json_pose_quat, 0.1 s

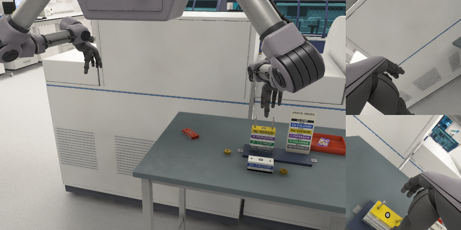R 310 -384 198, 0 -1 -100, 100 5 0, 76, tips 15 2 124, 25 94 125, 5 93 126, -15 93 122, -37 89 109. L 398 395 290, 0 0 -100, -100 0 0, 96, tips 15 12 123, 26 -105 124, 5 -106 125, -16 -106 122, -40 -102 103. Base. Camera -837 -344 628, 89 26 -38, 27 -96 -1
{"right": {"position": [0.310, -0.384, 0.198], "rotation": [0.002, 0.687, 0.726, -0.002], "gripper": 0.076, "thumb": [0.015, 0.002, 0.124], "index": [0.025, 0.094, 0.125], "middle": [0.005, 0.093, 0.126], "ring": [-0.015, 0.093, 0.122], "little": [-0.037, 0.089, 0.109]}, "left": {"position": [0.398, 0.395, 0.290], "rotation": [0.000, 0.707, -0.707, 0.001], "gripper": 0.096, "thumb": [0.015, 0.012, 0.123], "index": [0.026, -0.105, 0.124], "middle": [0.005, -0.106, 0.125], "ring": [-0.016, -0.106, 0.122], "little": [-0.040, -0.102, 0.103]}, "base": [0.000, 0.000, 0.000]}

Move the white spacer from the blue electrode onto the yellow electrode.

{"right": {"position": [0.278, -0.384, 0.203], "rotation": [0.001, 0.689, 0.725, -0.001], "gripper": 0.078, "thumb": [0.015, 0.000, 0.124], "middle": [0.005, 0.093, 0.125], "little": [-0.037, 0.092, 0.108]}, "left": {"position": [0.397, 0.395, 0.289], "rotation": [0.000, 0.707, -0.707, 0.000]}}
